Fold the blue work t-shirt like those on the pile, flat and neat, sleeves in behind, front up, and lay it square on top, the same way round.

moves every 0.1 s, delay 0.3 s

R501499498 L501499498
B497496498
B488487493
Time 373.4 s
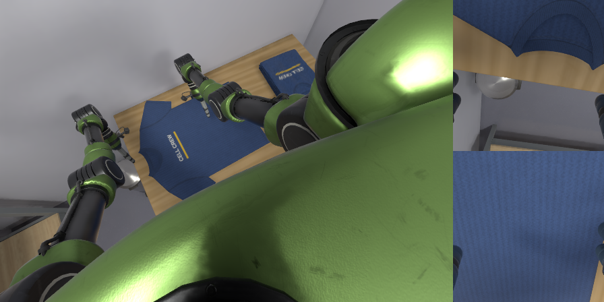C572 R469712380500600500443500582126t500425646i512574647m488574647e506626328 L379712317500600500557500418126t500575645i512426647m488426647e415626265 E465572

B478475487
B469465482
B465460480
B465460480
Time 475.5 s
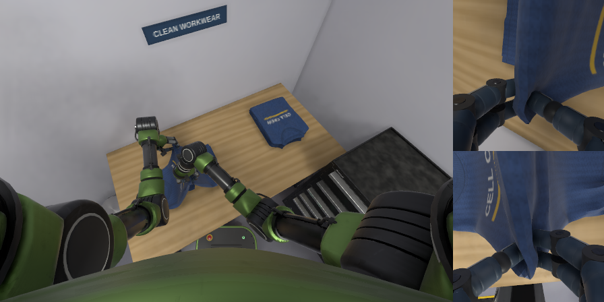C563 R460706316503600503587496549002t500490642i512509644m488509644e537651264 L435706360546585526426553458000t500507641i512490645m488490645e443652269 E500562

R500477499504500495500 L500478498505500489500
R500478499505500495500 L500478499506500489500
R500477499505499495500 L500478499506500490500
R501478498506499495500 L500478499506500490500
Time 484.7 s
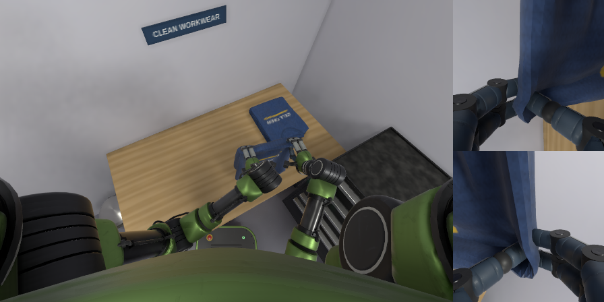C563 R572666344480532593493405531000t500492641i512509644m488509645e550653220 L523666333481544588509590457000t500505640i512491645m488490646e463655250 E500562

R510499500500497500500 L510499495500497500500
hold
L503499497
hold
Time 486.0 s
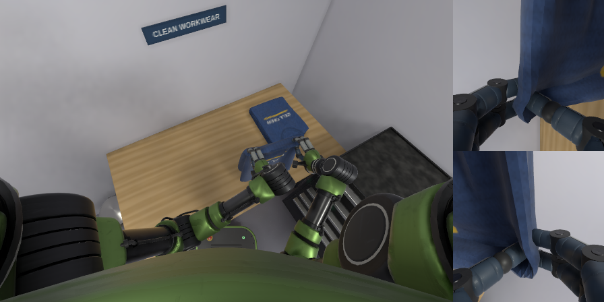C563 R578666345474532591492405531000t500492641i512509644m488509645e550654227 L530666331475543587512590458000t500505640i512491645m488490646e469654252 E500562

hold
hold
hold
hold
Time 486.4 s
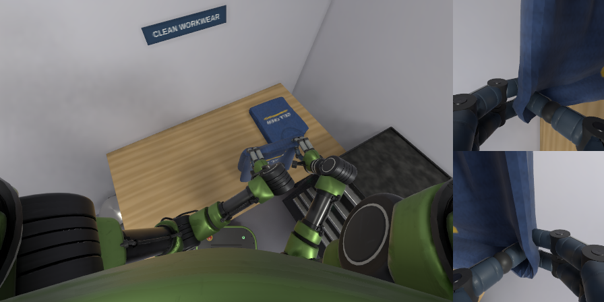C563 R578666344474532591492405531000t500492641i512509644m488509645e550654226 L530666331475543587512590458000t500505640i512491645m488490646e469654252 E500562

hold
B500497501
B501490502
B503481504
B505472507
B506464510
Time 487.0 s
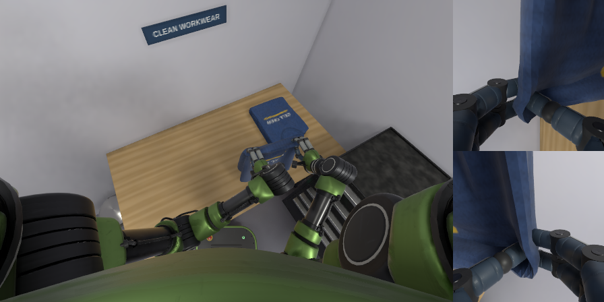C563 R578666344474532591491405531000t500492641i512509644m488509645e551654226 L530666331475543587512590458000t500505640i512491645m488490646e469654252 E500562

B506456511
B507450512
B509445514
B510442516
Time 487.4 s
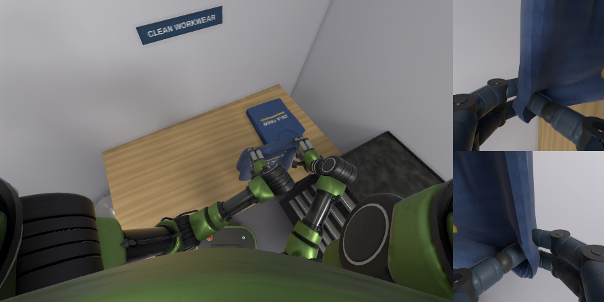C562 R578665345474532591491405531000t500492641i512509644m488509644e549654226 L530666331476543587512590458000t500505640i512491645m488490646e468654252 E500562

B510439516
B510437516
B510437516
B510439516
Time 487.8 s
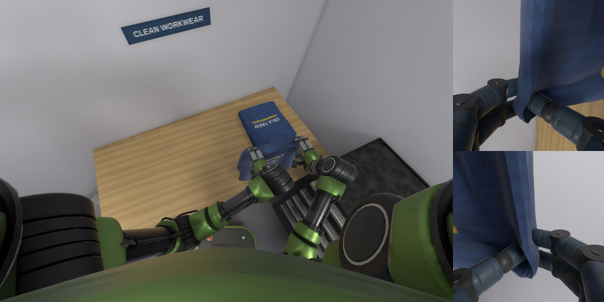C562 R578666345474532591491405531000t500492641i512509644m488509644e547654226 L530666331475543587512590458000t500505640i512491645m488490646e466654252 E500562

B509442515
B508446514
B507452512
B507459511
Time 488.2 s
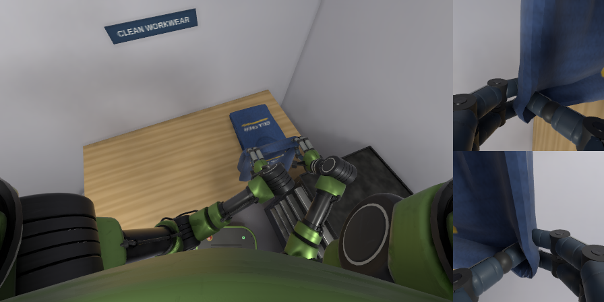C563 R577666344474532591492405531000t500492641i512509644m488509644e547654226 L529666331475543587511590458000t500505640i512491645m488490646e465654252 E500562

B506466509
B504474507
L497499499 B502483504
B501492502
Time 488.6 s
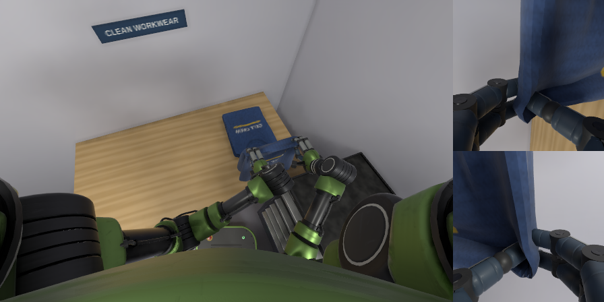C563 R577666344474532591492405531000t500492641i512509644m488509644e547654226 L529666331475543587511590458000t500505640i512491645m488490646e465654252 E500562

hold
hold
hold
hold
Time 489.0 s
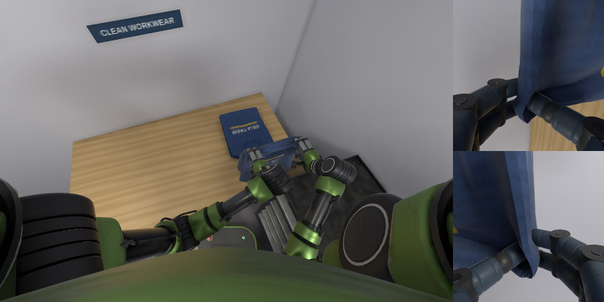C563 R577666344474532591492405531000t500492641i512509644m488509644e549654226 L528666331475543587511590458000t500505640i512491645m488490646e467654251 E500562

hold
hold
hold
hold
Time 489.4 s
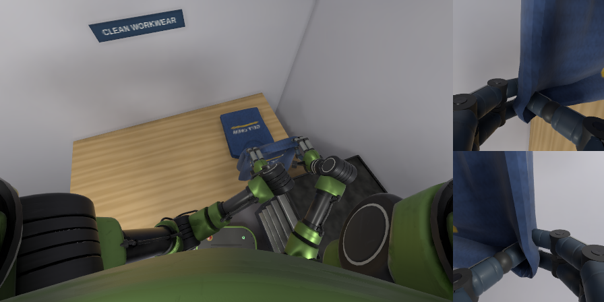C562 R578666344474532591491405531000t500492641i512509644m488509644e551654226 L530666331475543587512590458000t500505640i512491645m488490646e469654252 E500562

hold
hold
hold
hold
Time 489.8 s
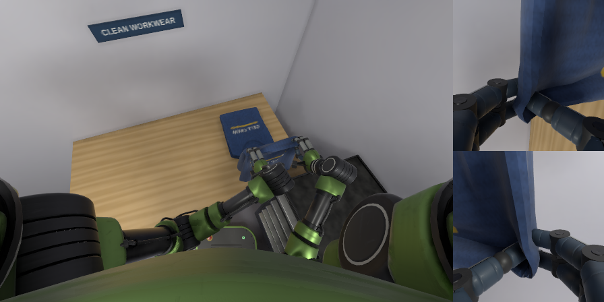C563 R578666344474532591492405531000t500492641i512509644m488509644e550654226 L529666331475543587512590458000t500505640i512491645m488490646e468654252 E500562

hold
hold
hold
hold
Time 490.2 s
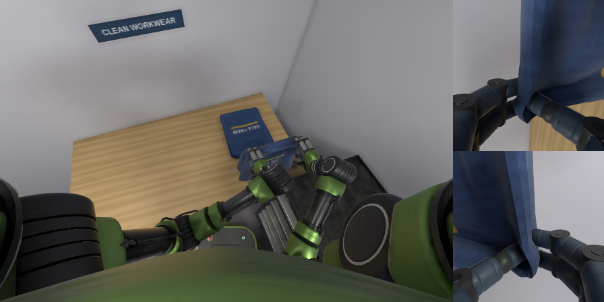C563 R578666344474532591492405531000t500492641i512509644m488509644e550654226 L529666331475543587512590458000t500505640i512491645m488490646e469654252 E500562

hold
hold
hold
hold
hold
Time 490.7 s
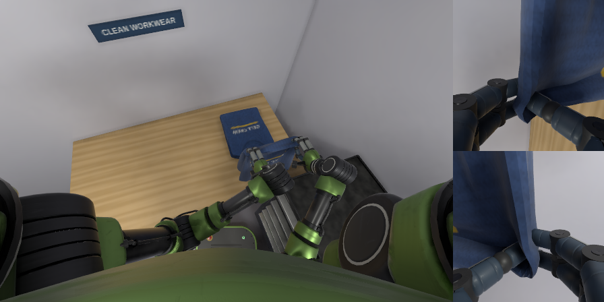C563 R578666344474532591492405531000t500492641i512509644m488509644e550654226 L530666331475543587512590458000t500505640i512491645m488490646e469654252 E500562

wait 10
R500501500499500500500 L500500500
R501502503498499499500 L500501502499500499500
R501503505497499499500 L501502504498499499500
R501504506497499499500 L502503505
R502505506497500499500 L503504506498499499500
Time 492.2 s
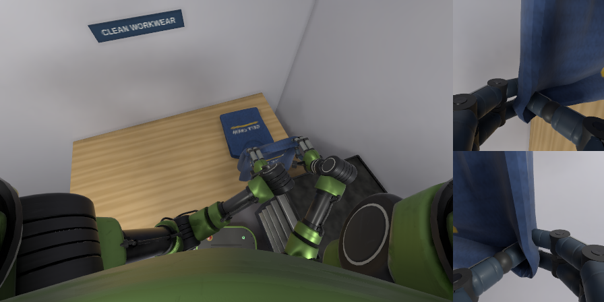C563 R578666344474532591492405531000t500492641i512509644m488509644e550654226 L529666331475543587512590458000t500505640i512491645m488490646e469654252 E500562

R502504507497500499500 L502504506497500499500
R502504507496500498500 L502505507497500499500
R502504508496500498500 L501505507497500499500
R502504509496500498500 L502505508498500499500
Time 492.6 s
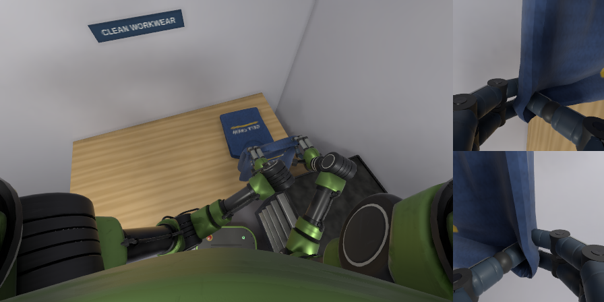C563 R579668347474536590490407534000t500492641i512509644m488509644e552655229 L530667333475545586513589456000t500505640i512491645m488490646e470653253 E500562

R501504510496499499500 L501504509497500499500
R500505510495499499500 L501504510497500499500
R500504511496500499500 L500504510497499499500
R499503511496500498500 L499504510
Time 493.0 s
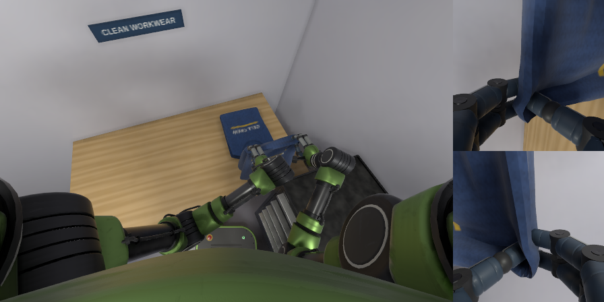C563 R580669349474540588489408538000t500492641i512509644m488509644e555656233 L531669335475548584514588454000t500505640i512491645m488490646e472653255 E500562

R498503511496500498500 L498504511498500499500
R497502512496500498500 L496503512498500499500
R496502513496500499500 L496502513498500499500
R495501514496500499500 L495502514498500499500
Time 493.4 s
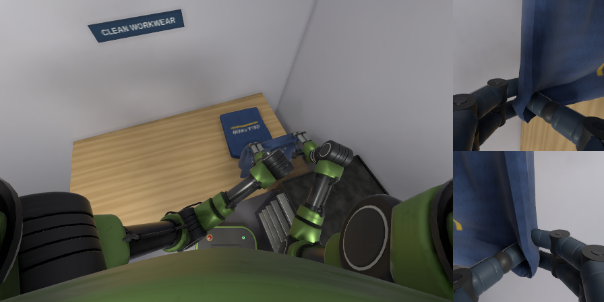C563 R580671354475545586487411543000t500492641i512509644m488509644e557656238 L532671339475552582515586450000t500505640i512491645m488490646e473652257 E500562

R495501515496500499500 L495501515498500499500
R494501516495500499500 L494501515498500499500
R494501517496500498500 L493501516498500499500
R493501517496500498500 L493501517498500499500
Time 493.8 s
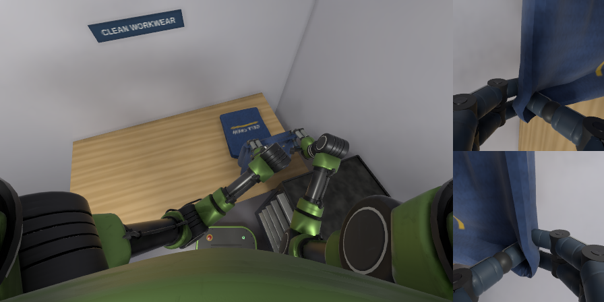C563 R579673358475549583486413547000t500492641i512509644m488509644e560656244 L531673344476554581516584448000t500505640i512491645m488490646e474651260 E500562

R493500518496500499500 L493501518
R493500518496500499500 L493501518498500500500
R493501518497500499500 L493501518
R493502518497499499500 L493501518
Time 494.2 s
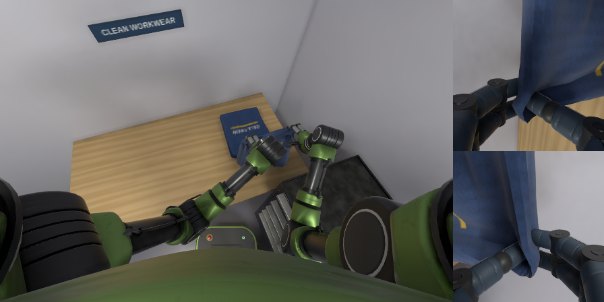C563 R577674364476554581485416552000t500492641i512509644m488509644e562656250 L529673350476556579516583446000t500505640i512491645m488490646e475650262 E500562

R493502518 L493503517499500499500
R493503517498500499500 L493504517
R494504516 L493504517499500499500
R494506515 L493506516
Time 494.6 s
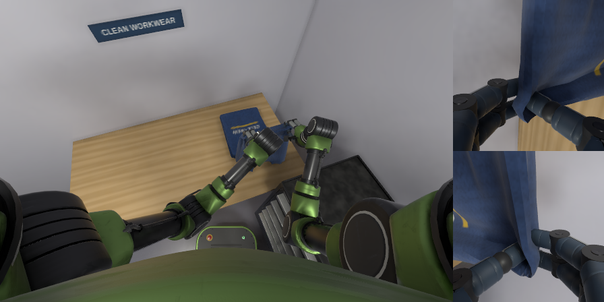C563 R575674370477557579484418555000t500492641i512509644m488509644e564655257 L527674356476558578516582445000t500505640i512491645m488490646e476649266 E500562

R494507516499500500500 L494507515499500499500
R494509515 L494510515
R494510515499500499500 L495510515499500500500
R494511515499500499500 L494512515499500500500
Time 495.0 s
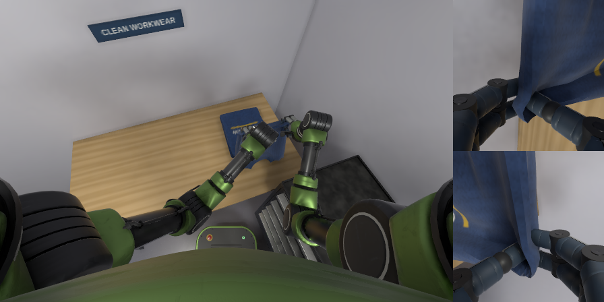C563 R573676376477559577483419557000t500492641i512509644m488509644e564654263 L525676362477559577517581444000t500505640i512491645m488490646e476648269 E500562

R495512515 L494512514
R495513515499500500500 L494513514499501499500
R495513513 L494513514
R494513513 L495513514499500499500
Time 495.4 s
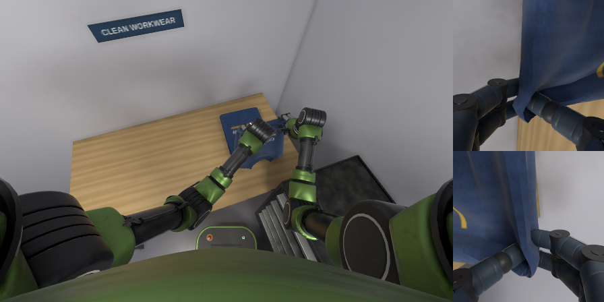C563 R571680383477560576483420558000t500492641i512509644m488509644e565653267 L524680368477560577517580443000t500505640i512491645m488490646e477647272 E500562

R494512513 L495513513
R495513514 L495513514
R495512514499500499500 L494513513
R495511513 L495511513
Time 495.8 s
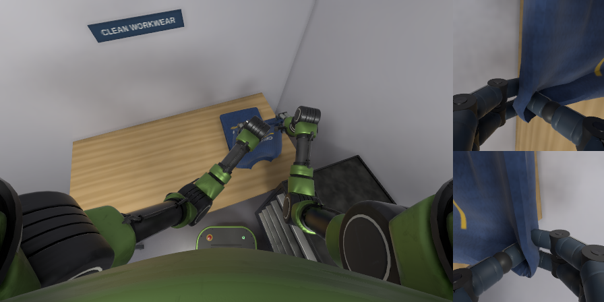C563 R570685388477561576483421559000t500492641i512509644m488509644e565651272 L522685374477561576517579442000t500505640i512491645m488490646e477646275 E500562

R495510513 L494511513
R495510512 L494510513
R495510512 L495510512
R495509512 L495509512
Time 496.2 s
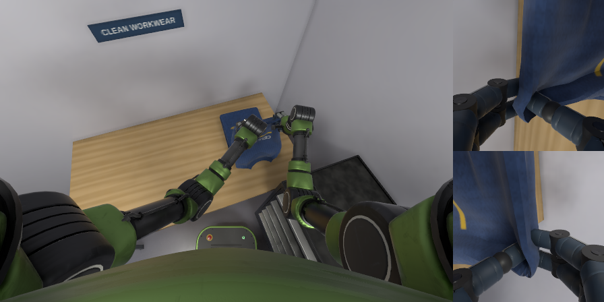C563 R569690393478562575482421559000t500492641i512509644m488509644e565650276 L521689379477561576518579441000t500505640i512491645m488490646e477644278 E500562

R495509512 L495509511
R496509511 L495509511
R496508510 L496508511
R496508510 L496508510
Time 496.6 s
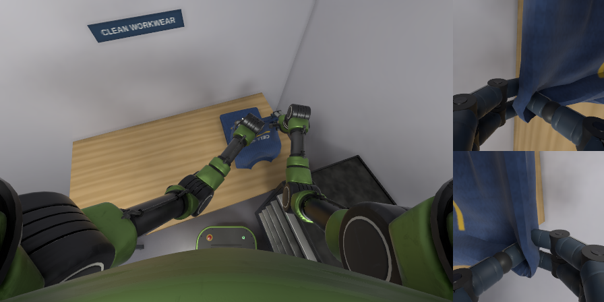C563 R567693398478562575482421559000t500492641i512509644m488509644e565648280 L519693383477561576518579441000t500505640i512491645m488490646e478642281 E500562

R495508509 L496508509
R496507509 L495508509
R496507509 L496507509
R496506508 L496507508
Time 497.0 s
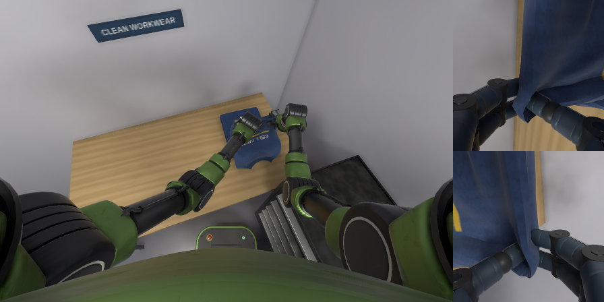C563 R566697402478562575482421559000t500492641i512509644m488509644e565646284 L518697387477561576518579441000t500505640i512491645m488490646e479641284 E500562

R496506508 L496506508
R497505507 L496505507
R497505506 L497505506
R497504506 L497505505
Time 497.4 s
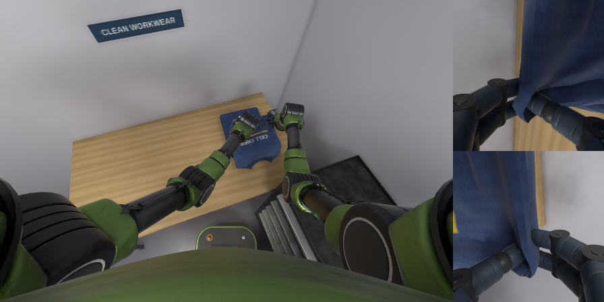C563 R565700405478562575482421559000t500492641i512509644m488509644e565644288 L517700391477561576518579441000t500505640i512491645m488490646e479639287 E500562

R497505505 L497505505
R498504505 L497504505
R498503504 L497503504
R498501503 L498502503
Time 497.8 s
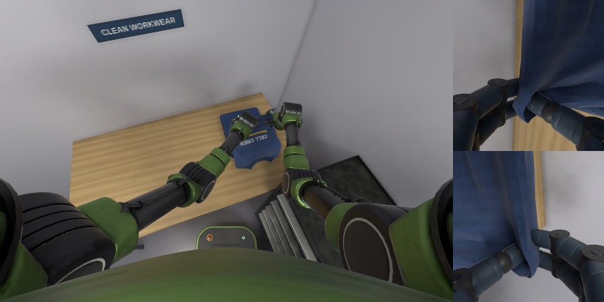C563 R564702408478562575482421559000t500492641i512509644m488509644e564643290 L516702394477561576518579441000t500505640i512491645m488490646e480637289 E500562

L498500501
hold
R499499498
hold
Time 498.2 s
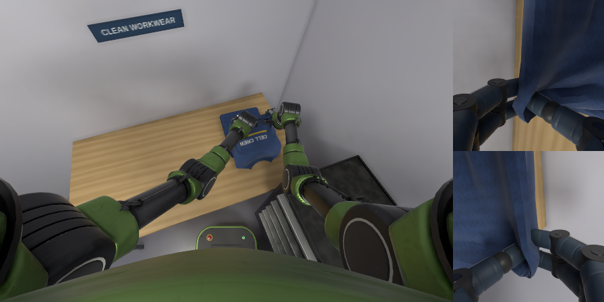C563 R563704410478562575482421559000t500492641i512509644m488509644e564641293 L515703395477561576518579441000t500505640i512491645m488490646e480635291 E500562

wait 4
R499498498 L499499498
R499498497 L500499496 B502500500
R500499495 L500499495 B503501500
R500499494 L500499494 B504501500
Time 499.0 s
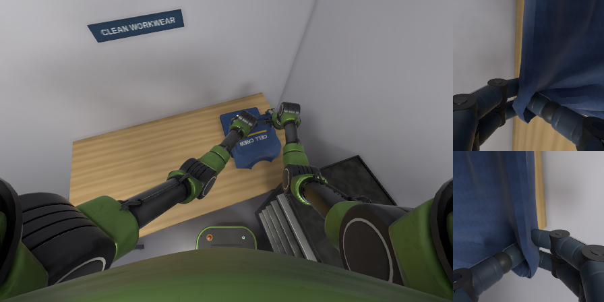C563 R563704410478562575482421559000t500492641i512509644m488509644e564641293 L515704396477561576518579441000t500505640i512491645m488490646e481635292 E500562

R500500494 L499500494 B505501500
R500498492 L500499492 B507501500
R501499491 L501499490 B508502499
R502499489 L501499489 B508503499
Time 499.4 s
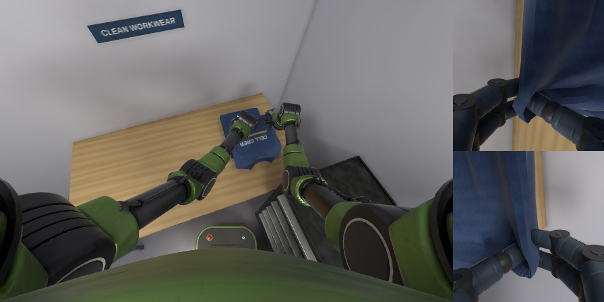C563 R563704409478562575482422559000t500492641i512509644m488509644e564642292 L516704395477561576518579441000t500505640i512491645m488490646e480636291 E500562

R502499488 L501499488 B509503500
R501498487 L501499487 B510502500
R501498486 L501499485 B511502500
R502500485 L502499485 B512503499
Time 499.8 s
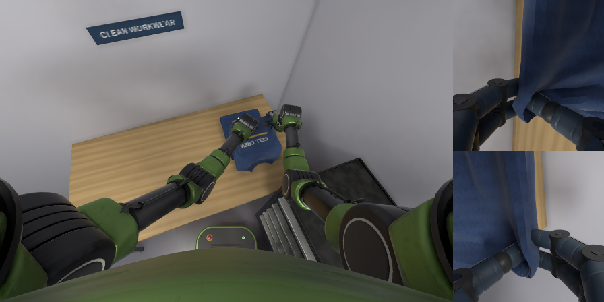C563 R564704406478562575482422559000t500492641i512509644m488509644e564644288 L516704392477561576518579441000t500505640i512491645m488490646e480637288 E500562

R503499485 L502499484 B513503499
R502499484 L502499483 B513503500
R502498483 L502499483 B514504500
R502499481 L503499481 B515504499
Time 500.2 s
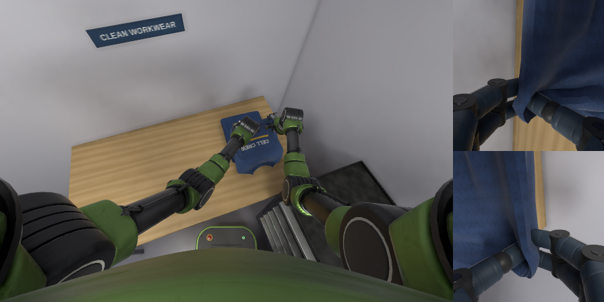C563 R565704402478562575482421559000t500492641i512509644m488509644e564646284 L517704387478561576518579441000t500505640i512491645m488490646e479640284 E500562

R503499481501499500500 L502499481 B515504499
R503500481 L502500480 B515504500
R504499480 L503499480 B516504500
R503499479 L504499479 B517504499
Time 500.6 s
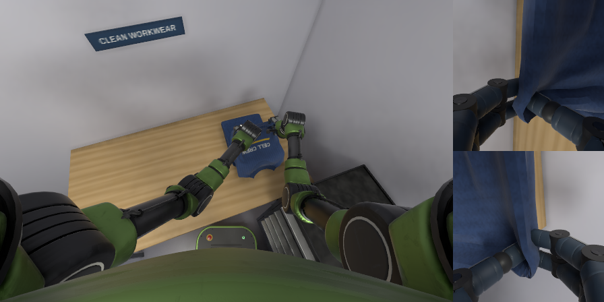C563 R566704397478562575482422559000t500492641i512509644m488509644e564649279 L518703382478561576518579441000t500505640i512491645m488490646e478643281 E500562

R503499479 L504499479 B517504499
R503499479 L503500479500499500500 B517504499
R503499479 L503500478 B517504500
R504499478 L503499478 B517504500
